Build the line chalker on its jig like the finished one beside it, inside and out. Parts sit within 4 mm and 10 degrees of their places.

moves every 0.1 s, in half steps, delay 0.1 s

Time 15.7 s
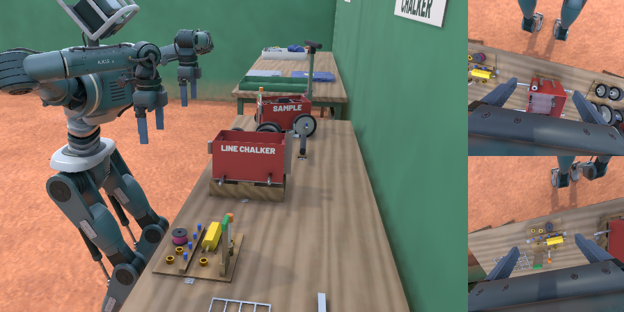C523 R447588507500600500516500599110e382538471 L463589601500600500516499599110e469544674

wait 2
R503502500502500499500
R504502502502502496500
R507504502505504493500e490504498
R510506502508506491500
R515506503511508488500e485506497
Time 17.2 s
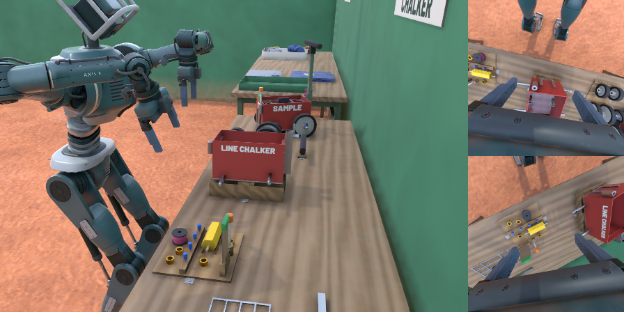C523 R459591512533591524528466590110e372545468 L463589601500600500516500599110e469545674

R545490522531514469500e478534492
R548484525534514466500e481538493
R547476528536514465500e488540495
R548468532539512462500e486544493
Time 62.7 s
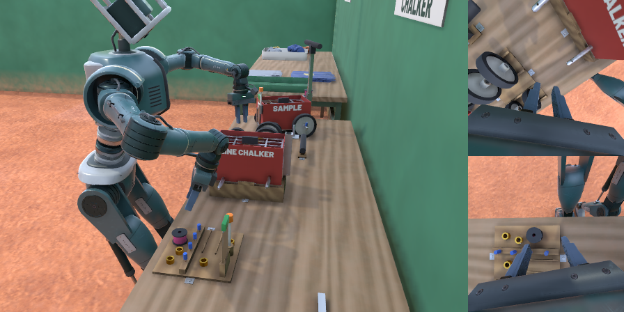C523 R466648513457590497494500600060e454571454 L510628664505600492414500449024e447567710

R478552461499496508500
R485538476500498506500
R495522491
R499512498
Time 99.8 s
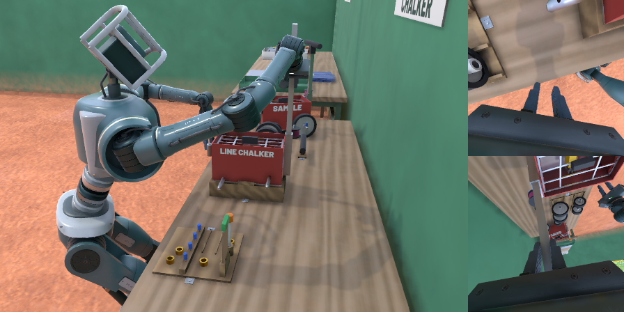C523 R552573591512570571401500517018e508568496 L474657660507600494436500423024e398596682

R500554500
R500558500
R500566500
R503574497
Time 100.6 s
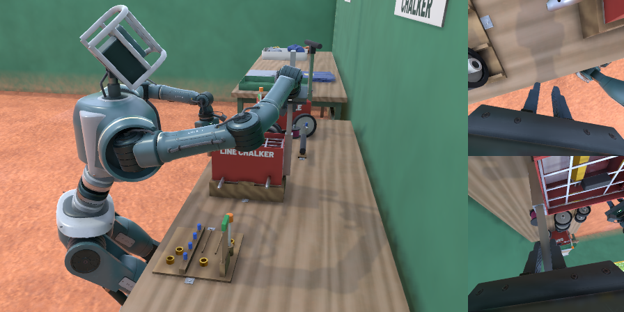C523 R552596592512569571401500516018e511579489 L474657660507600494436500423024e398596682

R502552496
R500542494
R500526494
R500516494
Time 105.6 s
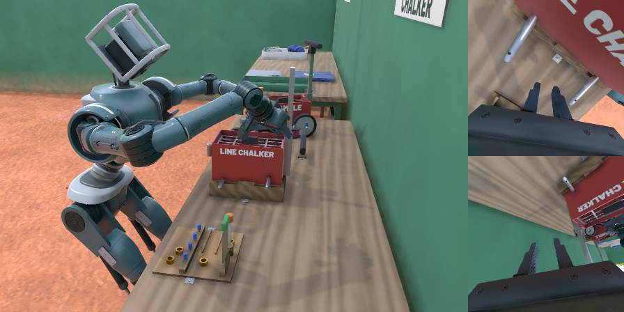C523 R540596531550569552428500569032e449581470 L523650641502600492404500472024e473595702

L500500500
hold
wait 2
R500498500 L500498500
R500488500e500488500 L500488500e500488500
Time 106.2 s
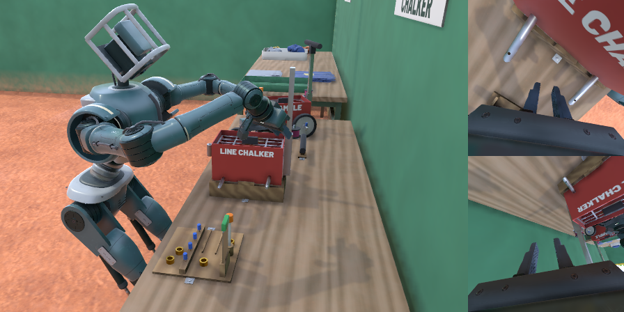C523 R540596531550569552428500569032e449581470 L523650641502600492404500472024e473595702

R500474500e500474500 L500474500e500474500
R500460500e500460500 L500460500e500460500
R500450500e501454502 L500450500e500454500
R500446500e501450502 L500444500e500452500
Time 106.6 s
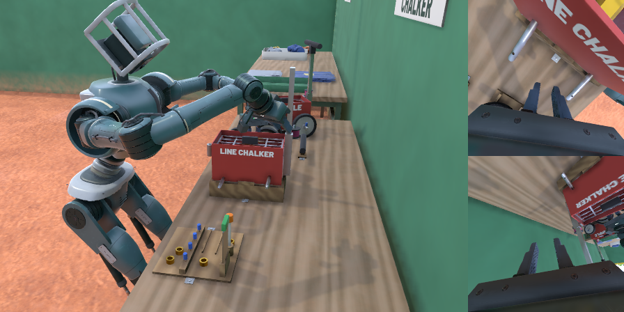C523 R540590531550569552428500569032e449576470 L523643641502600492404500472024e473590702

R500450500e500452500 L500448500e500454500
R500452500e500452500 L500454500e500452500
R500454500e500454500 L500456500e500452500
R500454500e500454500 L500454500e500454500
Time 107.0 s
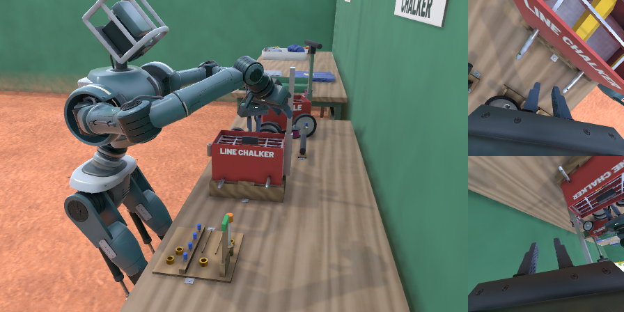C523 R540579531550569552428500569032e449566470 L523633641503600492404500472024e473580702

R500454500e500454500 L500454500e500456500
R500454500e500454500 L500454500e500454500
R500460500e499456498 L500460500e500454500
R500474500e497466497 L500474500e500462500
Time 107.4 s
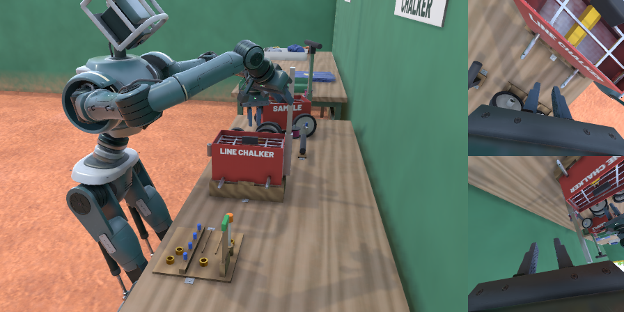C523 R540569531550569552428500569032e449556470 L523623641503600491404500472024e473570702

hold
hold
L500500500
hold
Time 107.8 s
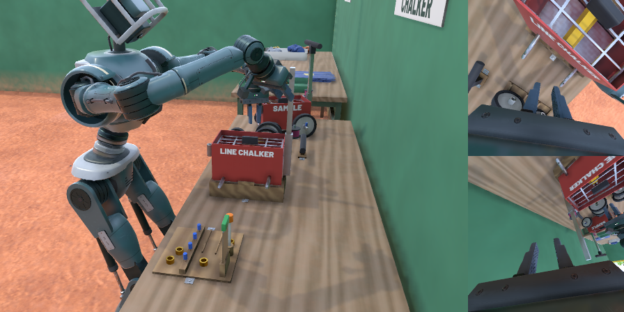C523 R540568531550569552428500569032e449552470 L523621641502600492404500472024e473566702

hold
R494508492497498503500
R486520483494494505500
R474536467489490509500
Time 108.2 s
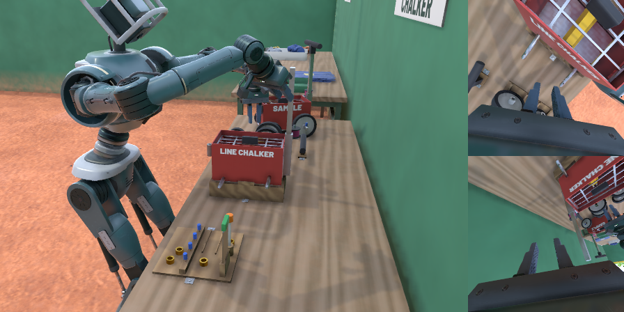C523 R539569530549571551427500569032e449552470 L523621641502600491404500472024e473566702

R466550453486486512500
R455564441480484514500
R450572435477480517500
R446576430477480517500
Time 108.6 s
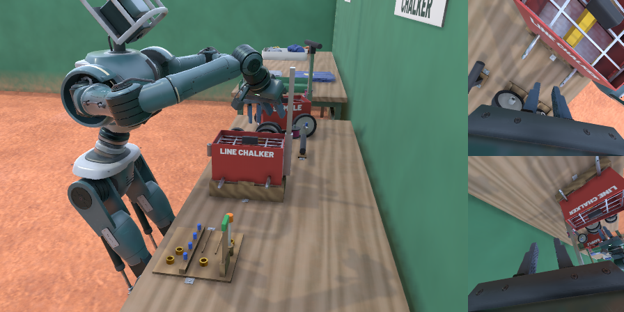C523 R531580520537580547421501561032e445554466 L523621641502600491404500472024e473566702

R448576429477480517500
R448576429474480516500
R448574429473478515500
R448574429473478512500
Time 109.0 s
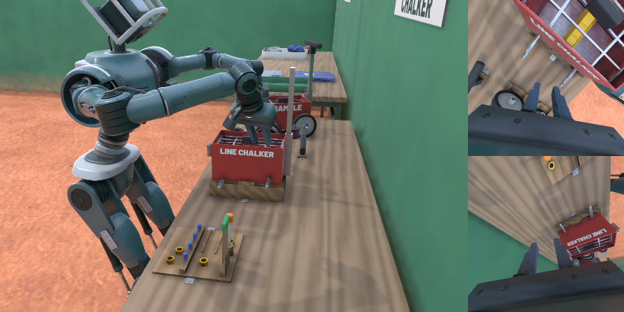C523 R520595505521590538412500548032e439558462 L523621641502600491404500472024e473566702

R449574428473480512500
R451572429472480510500
R449572428472480510500
R449572428472480510500
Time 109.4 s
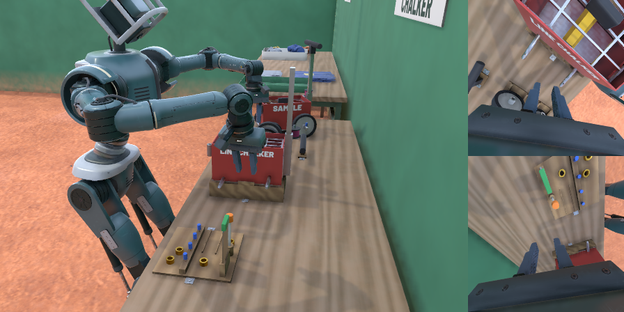C523 R509610490509597522406501533032e433561458 L523621641502600491404500472024e473566702

R452570428472480508500
R458562438475482505500
R466554450481486505500
R476542465485490504500e486500496
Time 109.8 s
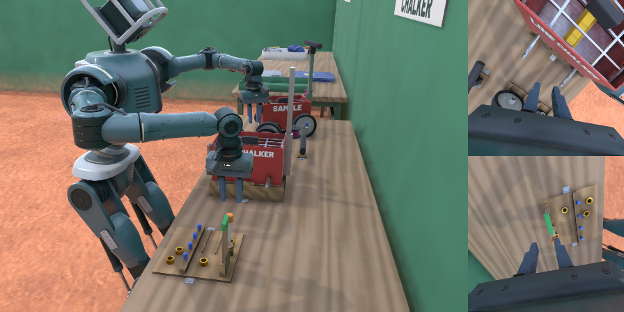C523 R500624476502600505402501520032e427565455 L523621641502600491404500472024e473566702

R488530479e492502496
R495516491496498501500e500502500
R499510496
hold
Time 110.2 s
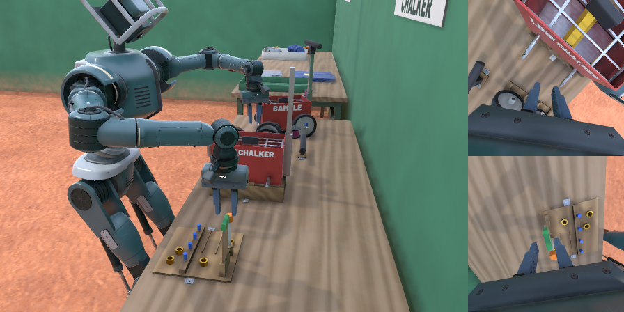C523 R497629472500600500401500516032e425565455 L523621641503600492404500472024e473565702

R500502500
hold
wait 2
R498504501
R497508503
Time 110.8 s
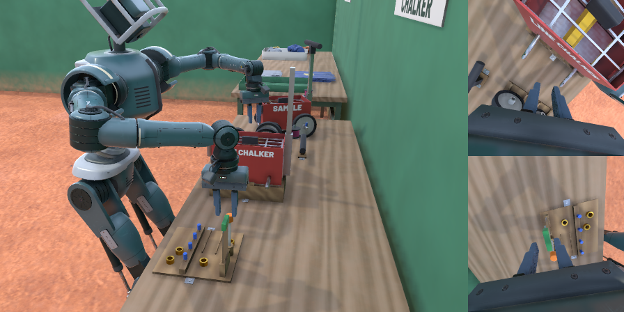C523 R497630472500600500401500517032e425566455 L523621641502600492404500472024e473565702

R495516504500500503500
R495522504
R497528505
R497530505500498503500
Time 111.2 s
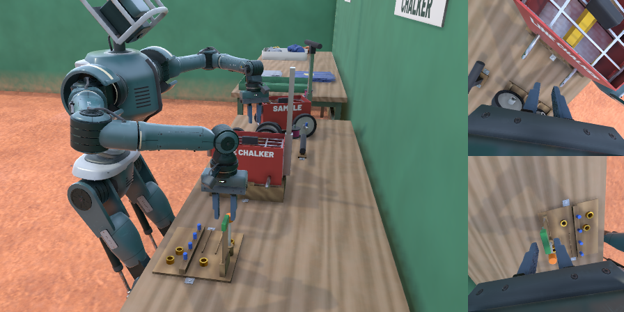C523 R496634473498600500401498517032e426566455 L523621641502600492404500472024e473565702

R497526503
R500518500500500500500
R500512500
R500508500
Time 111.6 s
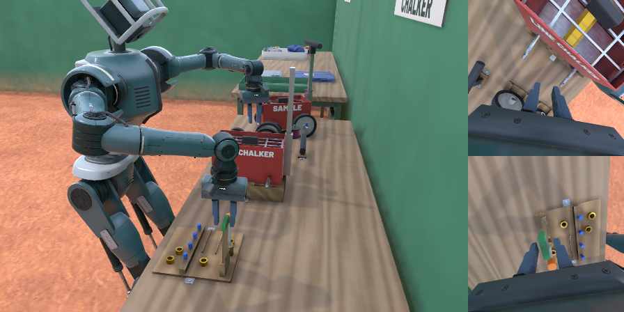C523 R496638474498600500401498516032e426568455 L523621641502600492404500472024e473565702

hold
R500500500
R500498500500500500468
hold
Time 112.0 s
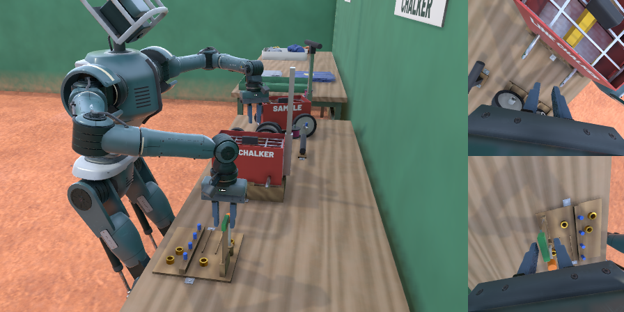C523 R496639474498600500401498516031e426569455 L523621641502600492404500472024e473565702

R500500500
hold
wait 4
R500496500
R500490500
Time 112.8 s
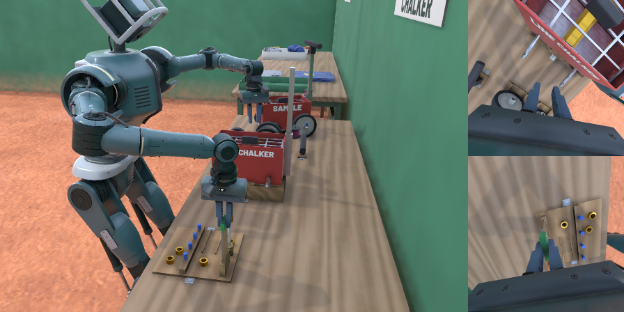C523 R496639474498600500401498516012e426569455 L523621641502600492404500472024e473565702

R500476500
R500464500
R501448502
R501436502
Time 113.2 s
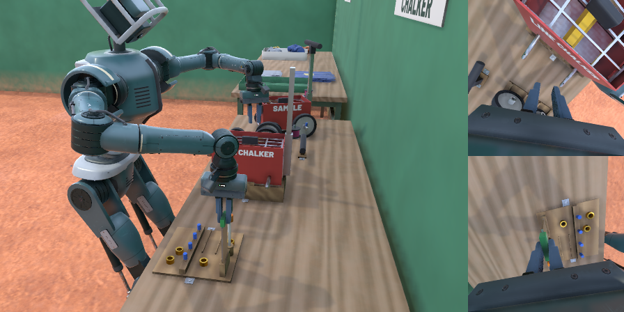C523 R496635474498600500401498516012e426567455 L523621641502600492404500472024e473565702

R498430504500498500500
R495426507500492500500
R486426520500482500500
R474428535500470500500e487472498
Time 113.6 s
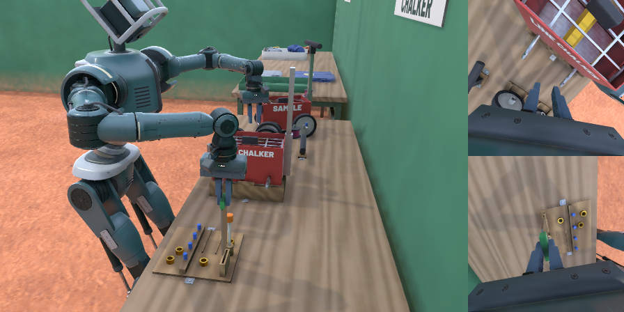C523 R496621474498600500401498514012e425563455 L523621641502600492404500472024e473565702

R463432549500456500500
R452432561500444500500
R447432568500438500500
R446432569500436500500
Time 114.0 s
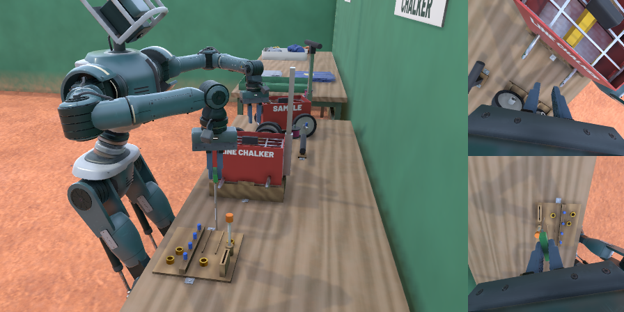C523 R489606484498600499401498484012e421558454 L523621641502600492404500472024e473565702

R444432573500434500500
R445432575500434500500
R448434575500434500500
R452438577500434500500e519466513
